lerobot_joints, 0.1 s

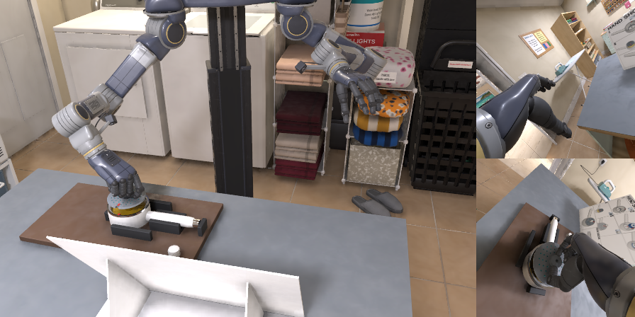R joints 57 56 -55 66 76 -85 -62, 540 -345 93, 0 -1 -100, 56 83 -1, 13, tips 17 27 107, 18 65 108, 6 45 63, -10 42 56, -22 42 51. L joints 80 59 -91 131 5 -67 59, 499 270 250, 57 10 -82, -81 -14 -57, 96, tips 15 12 123, 21 -106 124, 4 -106 125, -13 -107 122, -28 -104 102. Torso joints 604. Base. Camera 1489 -160 726, -86 10 -50, 13 99 -4
{"right_j1.pos": 57.1, "right_j2.pos": 55.7, "right_j3.pos": -54.7, "right_j4.pos": 65.9, "right_j5.pos": 76.0, "right_j6.pos": -84.5, "right_j7.pos": -61.7, "right_grip.pos": 13, "right_thumb_x.pos": 17.1, "right_thumb_y.pos": 27.5, "right_thumb_z.pos": 106.6, "right_index_x.pos": 17.6, "right_index_y.pos": 65.2, "right_index_z.pos": 107.9, "right_middle_x.pos": 6.4, "right_middle_y.pos": 44.7, "right_middle_z.pos": 63.0, "right_ring_x.pos": -10.0, "right_ring_y.pos": 41.9, "right_ring_z.pos": 56.2, "right_little_x.pos": -21.9, "right_little_y.pos": 41.7, "right_little_z.pos": 51.2, "left_j1.pos": 79.6, "left_j2.pos": 58.8, "left_j3.pos": -90.9, "left_j4.pos": 130.6, "left_j5.pos": 4.7, "left_j6.pos": -67.0, "left_j7.pos": 59.5, "left_grip.pos": 100, "left_thumb_x.pos": 15.0, "left_thumb_y.pos": 12.0, "left_thumb_z.pos": 123.1, "left_index_x.pos": 21.1, "left_index_y.pos": -105.7, "left_index_z.pos": 124.2, "left_middle_x.pos": 4.0, "left_middle_y.pos": -106.2, "left_middle_z.pos": 125.3, "left_ring_x.pos": -12.5, "left_ring_y.pos": -106.9, "left_ring_z.pos": 121.5, "left_little_x.pos": -28.1, "left_little_y.pos": -104.4, "left_little_z.pos": 102.2, "t1.pos": 603.7, "forward.pos": 0.0, "left.pos": 0.0, "turn_left.pos": 0.0}

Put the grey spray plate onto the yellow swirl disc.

{"right_j1.pos": 57.1, "right_j2.pos": 55.6, "right_j3.pos": -54.7, "right_j4.pos": 65.8, "right_j5.pos": 75.9, "right_j6.pos": -84.4, "right_j7.pos": -61.8, "right_grip.pos": 0, "right_thumb_x.pos": 17.4, "right_thumb_y.pos": 32.5, "right_thumb_z.pos": 104.0, "right_index_x.pos": 18.8, "right_index_y.pos": 58.1, "right_index_z.pos": 105.3, "right_middle_x.pos": 6.4, "right_middle_y.pos": 44.8, "right_middle_z.pos": 63.0, "right_ring_x.pos": -10.4, "right_ring_y.pos": 41.4, "right_ring_z.pos": 56.4, "right_little_x.pos": -21.5, "right_little_y.pos": 41.7, "right_little_z.pos": 51.1, "left_j1.pos": 79.6, "left_j2.pos": 58.8, "left_j3.pos": -90.9, "left_j4.pos": 130.6, "left_j5.pos": 4.7, "left_j6.pos": -67.0, "left_j7.pos": 59.5, "left_grip.pos": 100, "left_thumb_x.pos": 15.0, "left_thumb_y.pos": 11.9, "left_thumb_z.pos": 123.1, "left_index_x.pos": 21.1, "left_index_y.pos": -105.6, "left_index_z.pos": 124.2, "left_middle_x.pos": 4.0, "left_middle_y.pos": -106.2, "left_middle_z.pos": 125.3, "left_ring_x.pos": -12.6, "left_ring_y.pos": -106.9, "left_ring_z.pos": 121.5, "left_little_x.pos": -28.2, "left_little_y.pos": -104.4, "left_little_z.pos": 102.2, "t1.pos": 603.7, "forward.pos": 0.0, "left.pos": 0.0, "turn_left.pos": 0.0}
